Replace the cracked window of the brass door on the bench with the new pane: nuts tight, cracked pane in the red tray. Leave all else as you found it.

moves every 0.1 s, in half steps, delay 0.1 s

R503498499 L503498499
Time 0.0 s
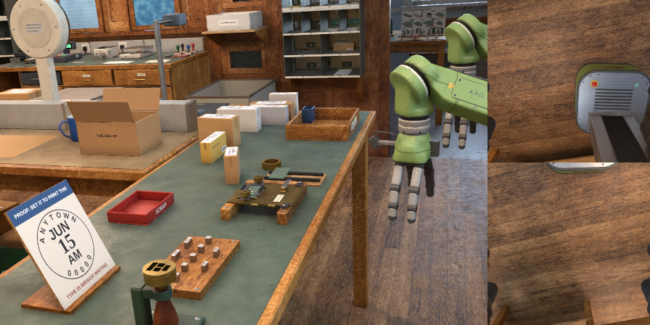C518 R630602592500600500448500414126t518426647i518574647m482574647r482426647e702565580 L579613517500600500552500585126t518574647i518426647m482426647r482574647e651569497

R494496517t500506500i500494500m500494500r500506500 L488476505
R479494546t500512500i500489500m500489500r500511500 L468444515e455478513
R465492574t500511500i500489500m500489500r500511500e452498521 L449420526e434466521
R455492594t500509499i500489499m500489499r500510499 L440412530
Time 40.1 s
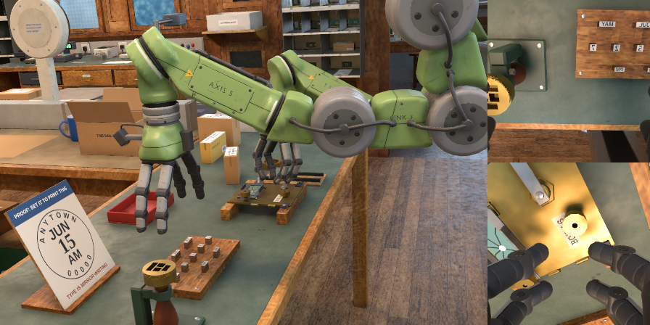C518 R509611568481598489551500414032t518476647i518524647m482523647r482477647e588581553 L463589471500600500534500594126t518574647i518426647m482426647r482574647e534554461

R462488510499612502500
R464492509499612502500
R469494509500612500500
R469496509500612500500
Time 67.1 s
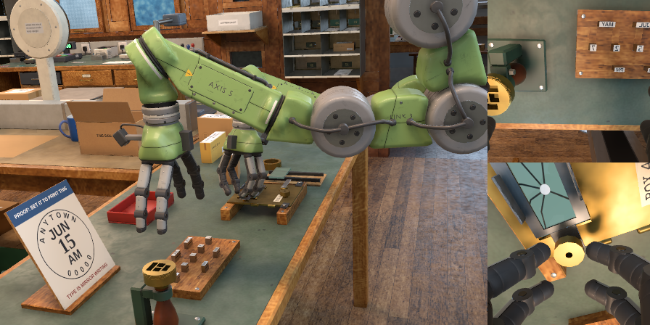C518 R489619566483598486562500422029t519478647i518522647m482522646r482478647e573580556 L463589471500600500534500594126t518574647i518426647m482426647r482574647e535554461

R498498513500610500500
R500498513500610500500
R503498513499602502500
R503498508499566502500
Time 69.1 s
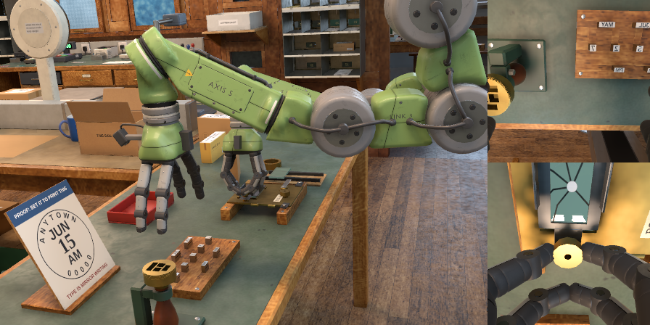C518 R492619564497597477599500484017t518483646i518516646m482506642r482495642e567573559 L463589471500600500534500594126t518574647i518426647m482426647r482574647e535554461

R515498501500390500500t499514494i500480492m500493497r500507497
R514498503500388500500t499512495i500482493m500495498r500505498
R513498506500390500500t500511496i500485494m500497499r500503499
R512496508499390502500t500509497i500486495m500499500r500501500
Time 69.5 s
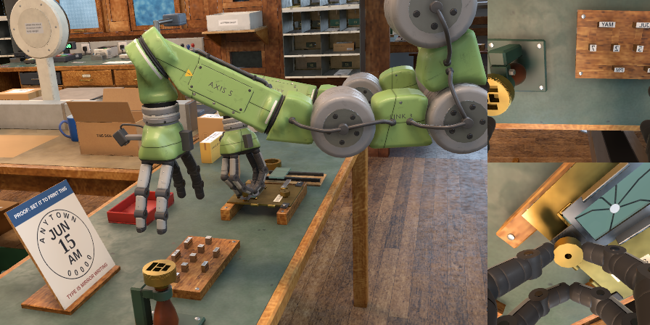C518 R495618565516597483574500568018t518483646i518517646m482506643r482494643e560562559 L463589471500600500534500594126t518574647i518426647m482426647r482574647e535554461

R511496510499388502500i500487496m500499500
R508494511502388501500t500508497i500488496m500500499r500499500
R504494511502396501500t499507497i500489496m500501500r500499500
R504494506502434501500t499506498i500490497m500502501r500498501
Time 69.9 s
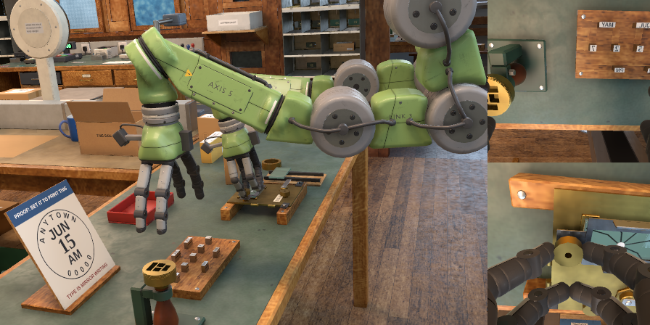C518 R497618568523597499503500600019t519483647i518518647m482507643r482493643e559555556 L463589471500600500534500594126t518574647i518426647m482426647r482574647e535554461

Rt499505498i500491497m500503501r500498501e496482498
R503496499500496500500t500506498i500489496m500501500
R502496501t500505498i500490496m500501500
hold
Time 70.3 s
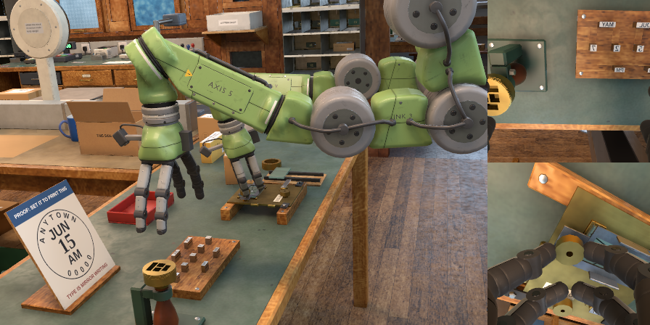C518 R497618569523597503483501599019t519484646i518519647m482509644r482491644e559553556 L463589471500600500534500594126t518574647i518426647m482426647r482574647e535554461

Rt500504499i500492497
R503500499501504503500t500501499i500497499
R504502497501514503500t500499500i500501500
R503502495500552500500t500499500i500502500m500502500r500498500
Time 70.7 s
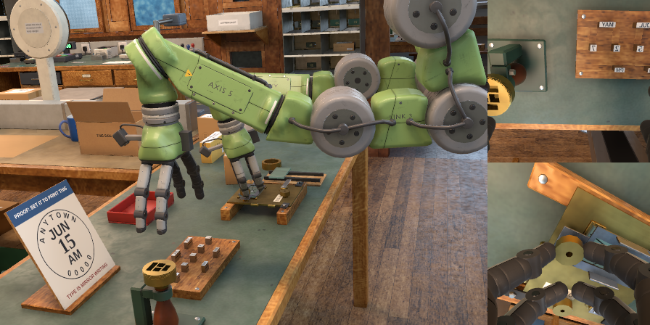C518 R497618569522597503485500599020t519483646i518519647m482510644r482491644e560554556 L463589471500600500534500594126t518574647i518426647m482426647r482574647e535554461

R503500490500594500500t500498500i500502500m500503500r500497500
R499500488500616500500t500497500i500502500m500503500r500497500
R497500487500620500500t500496500i500503500m500504500r500496500
R494500490500618500500
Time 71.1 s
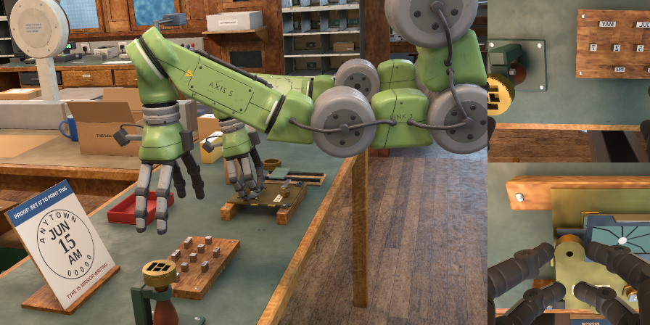C518 R496618566520597491541500591025t519481647i518522647m482512644r482489644e560558558 L463589471500600500534500594126t518574647i518426647m482426647r482574647e535554461

R493498492500618500500t500499500i500501500m500505501r500494501
R490500493500618500500m500506502r500493502
R488500496500620500500i500499499m500506502r500493502
R489500499500620500500m500504502e529542496
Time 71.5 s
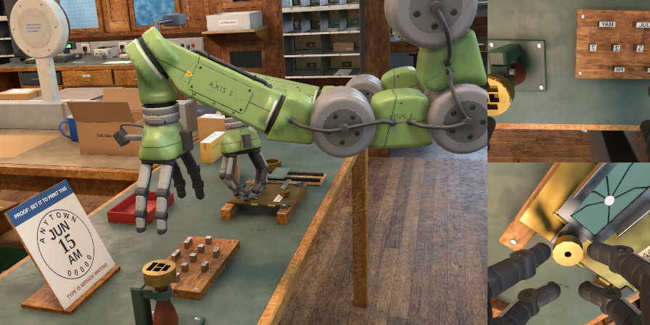C518 R493618564504597478598500518029t519478647i518523647m482518645r482482645e566571559 L463589471500600500534500594126t518574647i518426647m482426647r482574647e535554461

R490498502500610500500m500503501
R495498502500570500500
R497498501500528500500
hold
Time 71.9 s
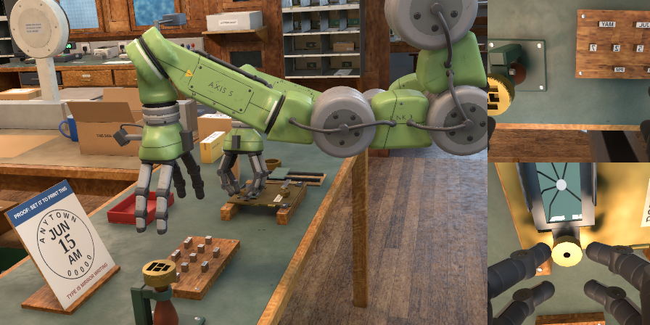C518 R491618564490597480590500456028t519478647i518522646m482521646r482479646e570575558 L463589471500600500534500594126t518574647i518426647m482426647r482574647e535554461

hold
R502498501500496500500t500503500i500498500m500498500r500502500
R504498502500486500500t500505500i500495500m500496500r500504500
R509498500500446500500t500505500
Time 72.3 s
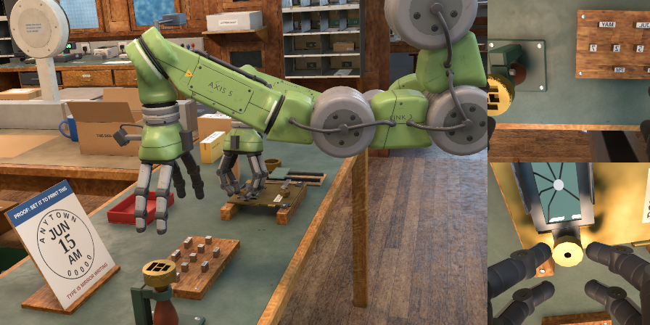C518 R491618565491597480590500457026t519480647i518522646m482521646r482480646e569575558 L463589471500600500534500594126t518574647i518426647m482426647r482574647e535554461

R512498499500406500500t499500500i500495500m500496500r500504500
R514498498500386500500t500505498i500494498m500495498r500505498
R515498501500382500500t500513495i500483493m500484494r500516494
R515498505500380500500t500521491i500472486m500474487r500525487
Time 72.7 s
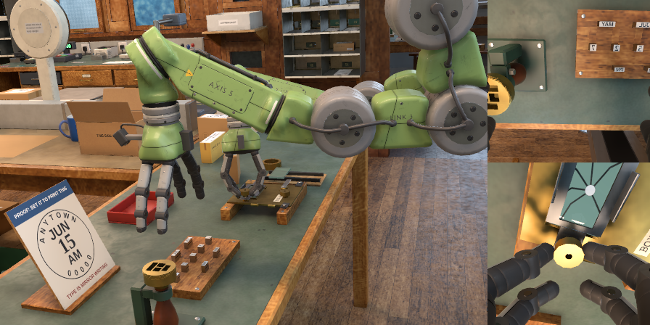C518 R493618564505597478597500522020t518482646i518518647m482515645r482485645e564567559 L463589471500600500534500594126t518574647i518426647m482426647r482574647e535554461

R514498507500380500500t500522490i500470484m500476487r500524487
R513496511500380500500i500470486m500483492r500517492
R510496512500380500500t500519491i500474488m500487494r500513494
R506494514499380502500t500518492i500476489m500489495r500511495
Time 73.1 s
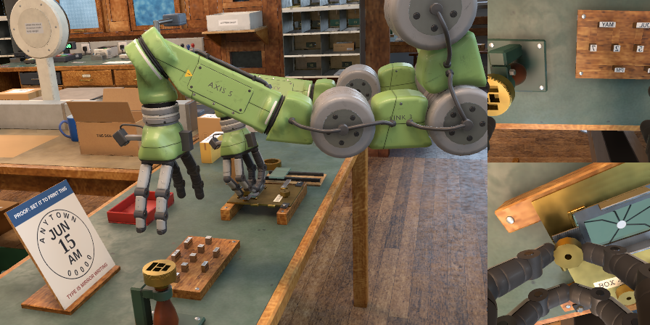C518 R496618566519597488555500583017t518484646i518517645m482505641r482495641e560559558 L463589471500600500534500594126t518574647i518426647m482426647r482574647e535554461

R504494513500388500500t500516493i500478491m500490496r500509496
R503496508500430500500t500515494i500480492m500492497r500508497
R503496504500474500500t500514495i500482493m500494497r500506497
R502498501t500511496i500486495m500497499r500503499
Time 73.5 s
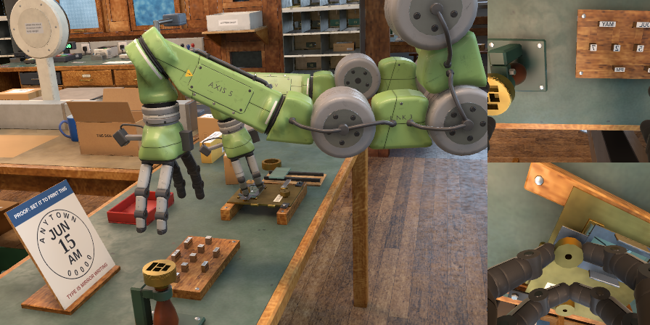C518 R496617569522597504485500599017t518484646i518517646m482506642r482494642e559554556 L463589471500600500534500594126t518574647i518426647m482426647r482574647e535554461

Rt500506498i500492498m500503501r500497501
R502498501500504500500t500505498i500495498m500506502r500494502
R504494497500522500500t500505499i500495499
R503490495500546500500t500505499
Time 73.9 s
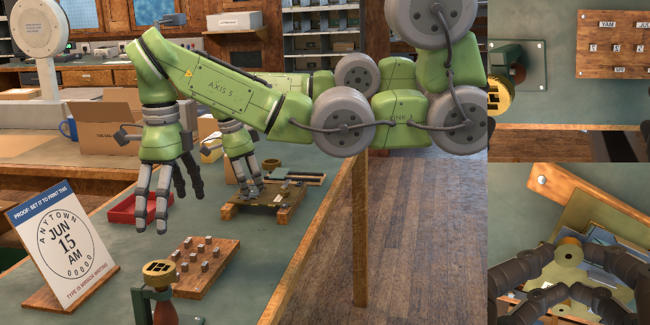C518 R496617569522597504484500599019t518483647i518518647m482508643r482492643e559553556 L463589471500600500534500594126t518574647i518426647m482426647r482574647e535554461

R502484492500576500500t500506498i500492497m500500501r500500501
R503480490500598500500m500499500r500501500
R507476486500608500500
R517478484500610500500i500491497m500499499r500501499
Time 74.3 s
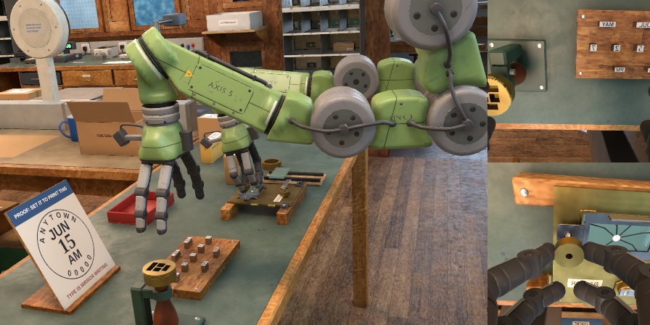C518 R496614567521597493534500594019t518483647i518518647m482511645r482489645e559555558 L463589471500600500534500594126t518574647i518426647m482426647r482574647e535554461

R529482478500608500500t500507498i500490497m500498499r500502499
R541492476500608500500i500489497m500497499r500503499
R545502478500608500500t500509497i500487496m500496499r500504499
R540510482500608500500m500496498r500504498
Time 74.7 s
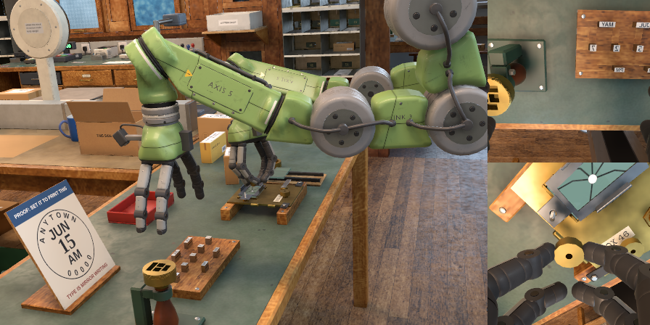C518 R502611562507598479595500533019t518483647i518518647m482509644r482491644e574567556 L463589471500600500534500594126t518574647i518426647m482426647r482574647e535554461

R529518486500596500500t500508497i500489497m500499500r500501500
R518524491498580499500t500506498i500492498m500502501r500498501
R506530496498546499500t500505498i500493498m500504502r500496502
R503534499t500504498i500494498m500505501r500495501
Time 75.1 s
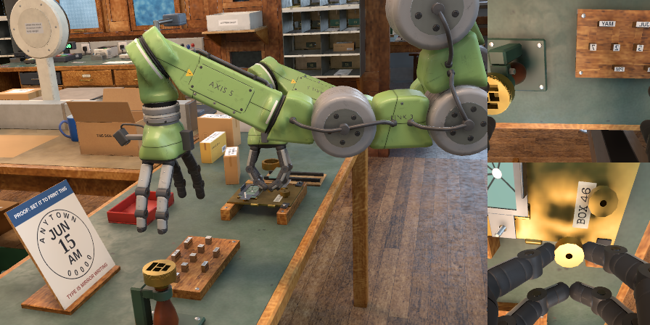C518 R507616559493597478595500469019t518483647i518518647m482508644r482492644e583578554 L463589471500600500534500594126t518574647i518426647m482426647r482574647e534554461

R500528500500502500500i501495498m500505501r500495501
R500518500t500503499i501496499m500504501r500496501
R503508499t500504499i501494498m500501501r500499501
R504502500t500506498i501491497m500497499r500503499
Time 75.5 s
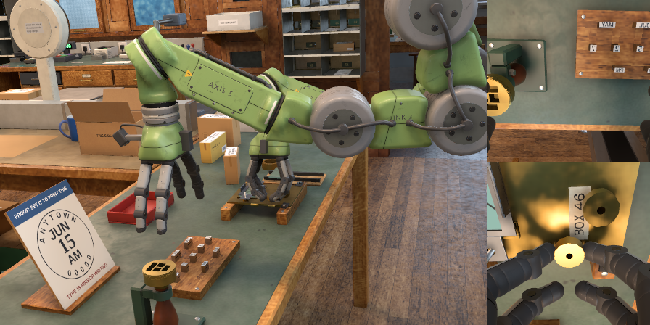C518 R507621559493597478594500467020t518483647i518519647m482513645r482487645e584580554 L463589471500600500534500594126t518574647i518426647m482426647r482574647e535554461

hold
Ri501491497
Rt500504499i500494498m500499500r500501500
R500500500t500501500i500498500m500501501r500499501
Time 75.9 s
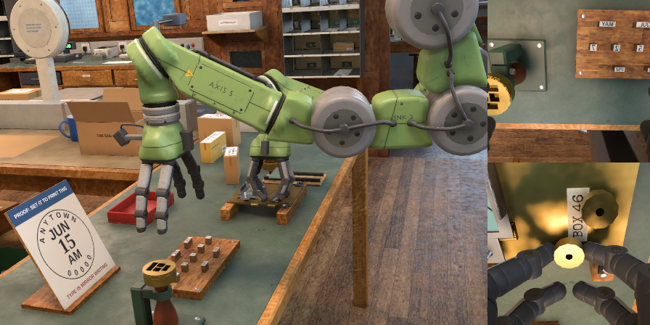C518 R507621559493597479594500467019t518483647i518518647m482510644r482490644e584581554 L463589471500600500534500594126t518574647i518426647m482426647r482574647e534554461

R500498500t500499500i500501500m500502501r500498501
Rt500499500i500501500m500503500r500497500
R503498499t500498500i500502500m500503500r500497500
R503492499t500497500i500502500m500504500r500496500
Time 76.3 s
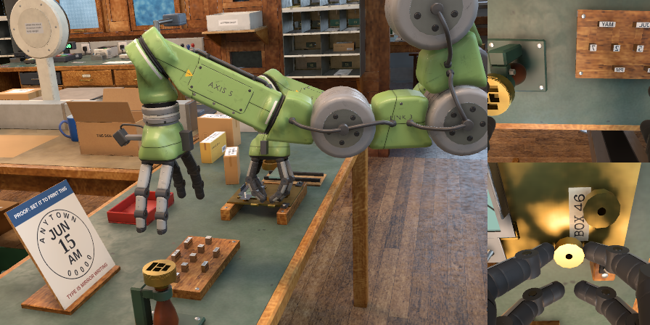C518 R507621559493597479594500467023t518481647i518520647m482513645r482487645e584580554 L463589471500600500534500594126t518574647i518426647m482426647r482574647e535554461

R503482499t500494500i500505500m500508501r500492501
R502472501t500490499i500510499m500514501r500486501
R501464503503500499500t500486500i500515500m500518502r500482502
R493458519508500497500t500486500i500514500m500517501r500482501
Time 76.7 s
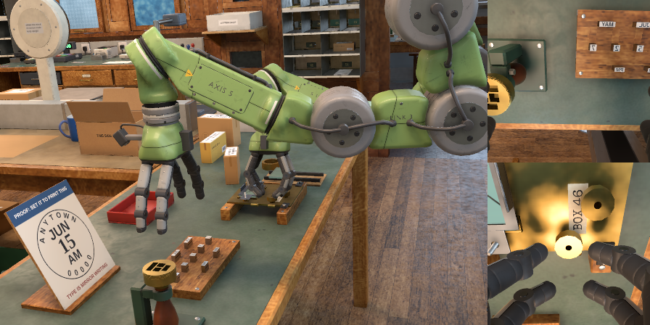C518 R507617559492597479594500467037t518473646i518526646m482523646r482478646e584579554 L463589471500600500534500594126t518574647i518426647m482426647r482574647e535554461

R482458540513500496500t500491500m500512500
R468472569519500494500
R458492589522500491500m500503500
R462514581521500493500
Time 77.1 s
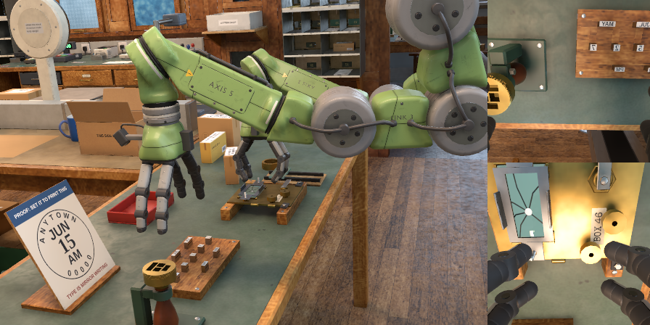C518 R502611570496599489594500467060t518462647i518538647m482537646r482463646e577573556 L463589471500600500534500594126t518574647i518426647m482426647r482574647e535554461

R473532558519500494500
R488540530513500497500
R498538508
R504530500
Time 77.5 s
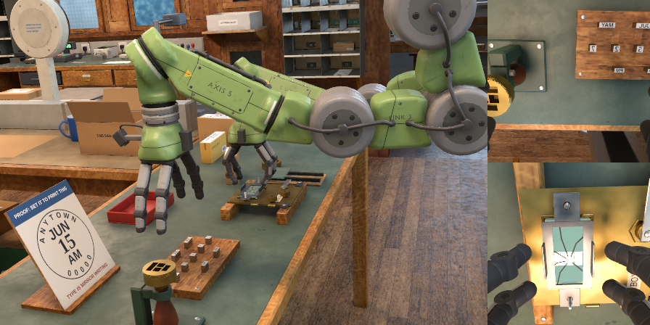C518 R497618581501600500594499467060t518462647i518538647m482538647r482463646e569573559 L463589471500600500534500594126t518574647i518426647m482426647r482574647e535554461

R504520500
R503510499
hold
R500500500
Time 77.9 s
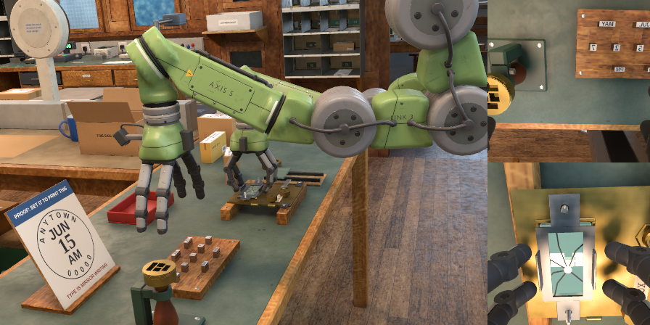C518 R497621581500600500594500467060t518462647i518538647m482538647r482463646e569575559 L463589471500600500534500594126t518574647i518426647m482426647r482574647e535554461

hold
Rt500503500i500497500m500497500r500503500
R502498501t500505500i500495500m500495500r500505500
R500498500501500503500t500505500i500495500m500495500
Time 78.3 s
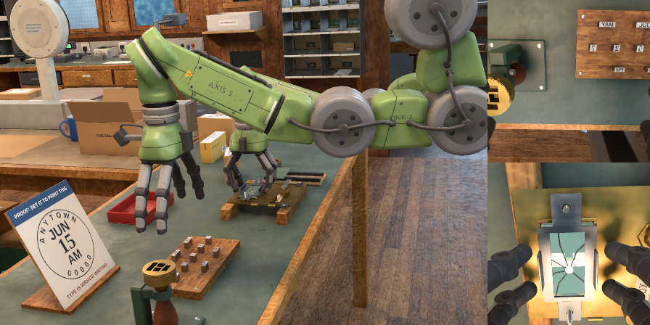C518 R497621581500600500594500467056t518464647i518536647m482536647r482465646e569575559 L463589471500600500534500594126t518574647i518426647m482426647r482574647e535554461

Rt500505500i500495500m500495500r500505500
R502500501500500500500t500501500i500499500m500499500r500501500
R502498501t500507499i500490498m500490498r500510498
Rt500515496i500478494m500478494r500522494
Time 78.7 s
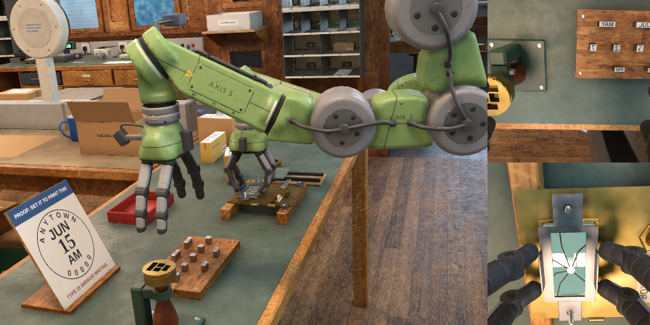C518 R497621581500600500594500467049t518468647i518533647m482533647r482468646e569575559 L463589471500600500534500594126t518574647i518426647m482426647r482574647e535554461

R503490499t500523492i500467488m500467488r500533488
R503482499t500521493i500470489m500469489r500530489
R503472499t500518495i500473492m500473492r500527492
R503466495t500515496i500476493m500476493r500524493
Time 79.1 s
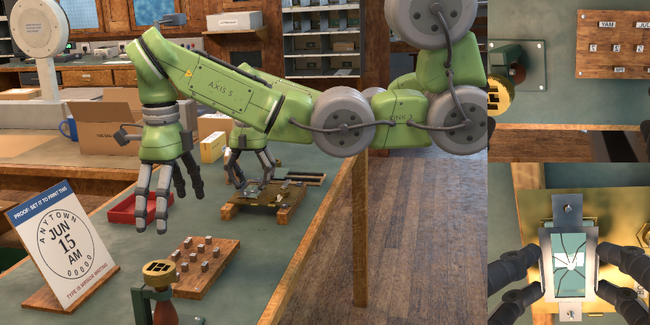C518 R497619581500600500594500467044t519471646i518530646m482530646r482470646e569574559 L463589471500600500534500594126t518574647i518426647m482426647r482574647e535554461

R497462474t500514496i500478494m500478494r500522494
R495466446t500513497i500480495m500479495r500520495
R491478415m500480495r500519495
R487494391t500512497i500481495m500481495
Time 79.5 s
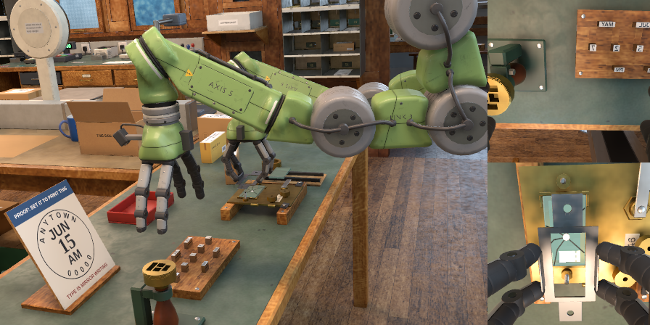C518 R496612574500600500594500467044t519470646i518530646m482530646r482470646e568571558 L463589471500600500534500594126t518574647i518426647m482426647r482574647e535554461

R486508381r500519495
R486520386i500482495m500482495r500518495e492510467
R490534408
R495544435
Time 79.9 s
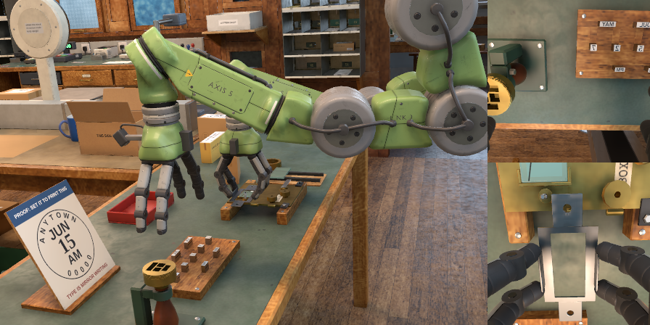C518 R492616547500600501594500467044t519470646i518530646m482531646r482470646e567573549 L463589470500600500534500594126t518574647i518426647m482426647r482574647e535554461

R496550467
R501552489
R502548501
R504540502
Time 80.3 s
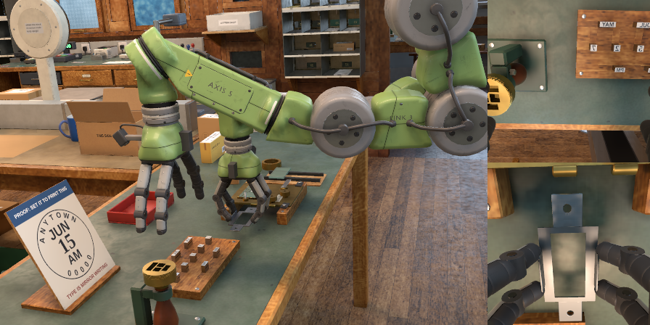C518 R491625543500600501594500467044t519470646i518530646m482531646r482470646e567577548 L463589471500600500534500594126t518574647i518426647m482426647r482574647e535554461

R504528502
R504520502
R502510501
hold
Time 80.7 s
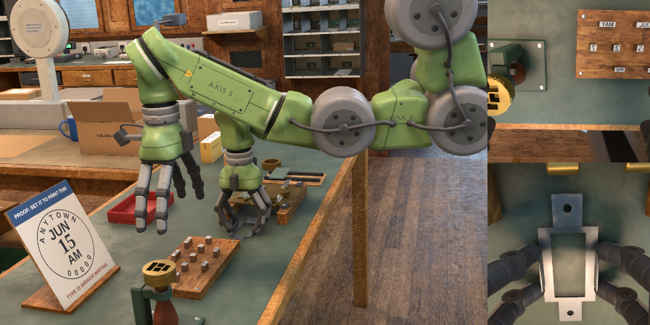C518 R491631543500600500594500467044t519470646i518530646m482531646r482470646e568580548 L463589471500600500534500594126t518574647i518426647m482426647r482574647e535554461

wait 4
R504500502
hold
hold
hold
Rt500506499i500491498m500491498r500509498
R502498501t499500500i500499500m500499500r500501500
Rt500499500i500501500m500501500r500499500
Rt500499500i500501500m500501500r500499500
R502494501t500498500i500502500m500502500r500498500
R503486499t500497500i500502500m500502500r500498500
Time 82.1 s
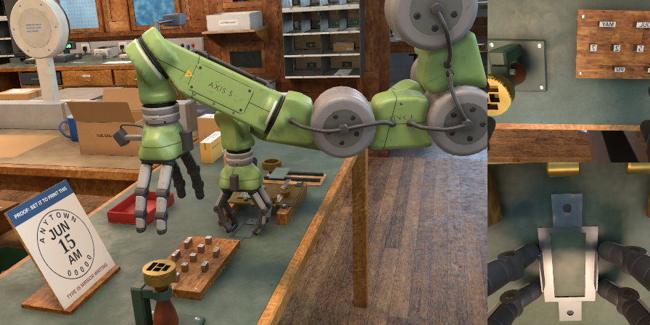C518 R491631543500600500594500467049t519468646i518533646m482533646r482468646e568580548 L463589471500600500534500594126t518574647i518426647m482426647r482574647e535554461

R503478499t500497500i500503500m500503500r500497500
R503472499r500497500
R502466501t500498500i500502500m500502500
R502464501
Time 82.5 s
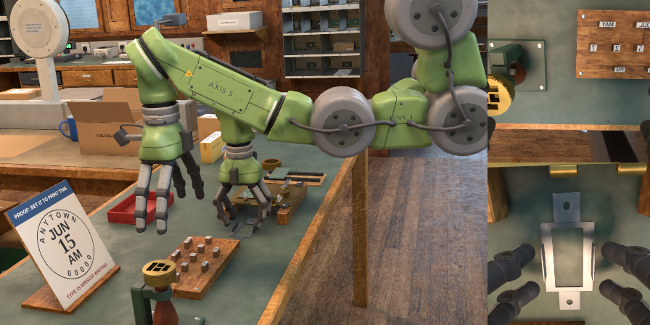C518 R491626543500600500594500467055t518465646i518535646m482535646r482465646e567578548 L463589471500600500534500594126t518574647i518426647m482426647r482574647e535554461

R502476501
Ri500501500
R502498501
hold
hold
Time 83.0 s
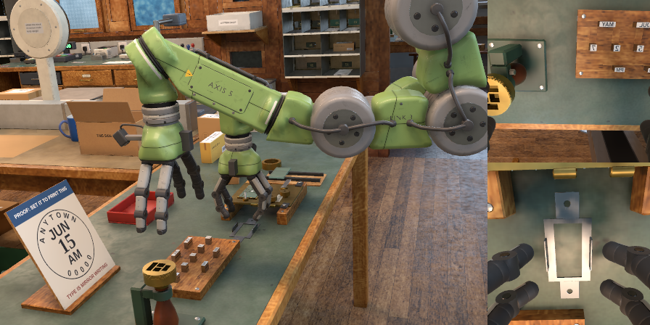C518 R491623543500600500594500467056t518464646i518536646m482536646r482464646e567577548 L463589471500600500534500594126t518574647i518426647m482426647r482574647e535554461

hold
Rt500498501i500502501m500503501r500497501
Rt500489503i500511503m500512503r500488503
Rt500478503i500524503m500525503r500475503
Rt500469500i500532500m500532500r500468500
Ri500527497m500527497r500473497
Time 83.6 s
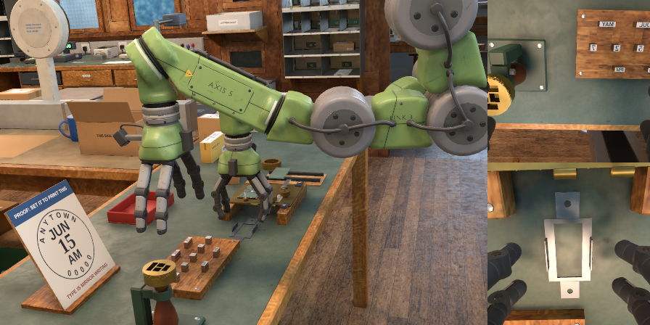C518 R491623543500600500594500467100t518442650i518558650m482559650r482441650e567577548 L463589471500600500534500594126t518574647i518426647m482426647r482574647e535554461

Rt500485497
Rt500493498m500506498
hold
Ri500501500
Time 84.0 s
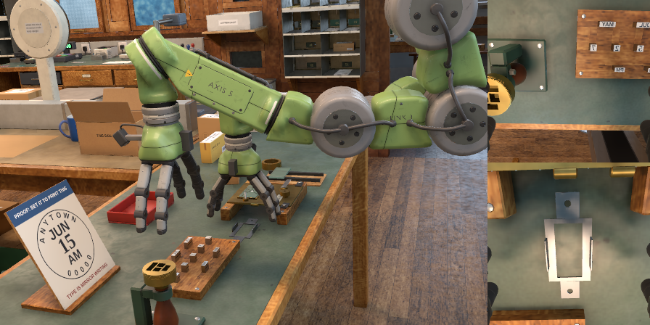C518 R491623543500600500594500467126t518426647i518573646m482574647r482426646e567577548 L463589471500600500534500594126t518574647i518426647m482426647r482574647e535554461

hold
R502496501t500509500i500494500m500494500r500506500
R502492501t500513500i500488500m500489500r500512500
R504488502t500512500i500488500m500488500r500512500
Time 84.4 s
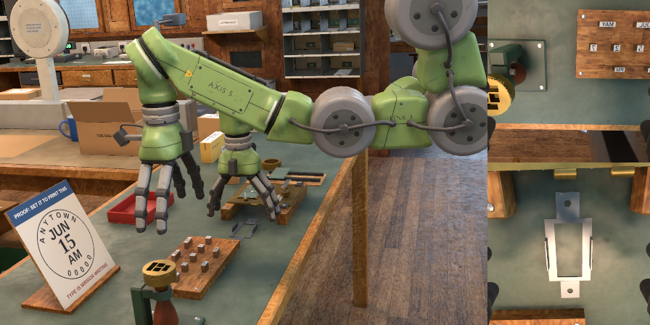C518 R491622543500600500594500467123t518431647i518570647m482570647r482430647e567577548 L463589471500600500534500594126t518574647i518426647m482426647r482574647e535554461

R504484500t500508500i500489500m500489500r500511500
R504480502t500506500i500489500m500489500r500511500
R504476511i500489500m500489500r500512500
R506478523t500505500i500489500m500489500r500511500
